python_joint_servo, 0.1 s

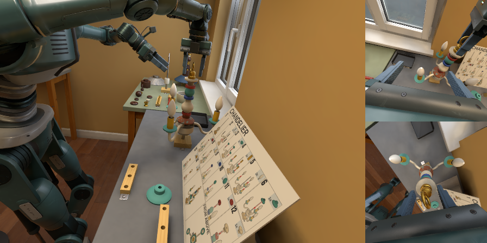R joints 111 -9 -117 39 -54 89 160, 569 24 335, -1 -1 -100, 88 -47 0, 54. L joints 75 58 -74 136 37 -73 -114, 482 156 327, 81 -20 -56, -25 -97 -1, 110. Torso joints 466. Base. Camera 307 -727 483, 29 86 -42, 96 -26 12
right.servo_j([1.931, -0.155, -2.045, 0.675, -0.942, 1.555, 2.795])
right.gripper.move(0.054)
left.servo_j([1.316, 1.013, -1.285, 2.372, 0.643, -1.269, -1.981])
left.gripper.move(0.110)
torso.move(0.466)
base.move(0.000, 0.000, 0.000)

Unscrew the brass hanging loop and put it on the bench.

right.gripper.move(0.014)
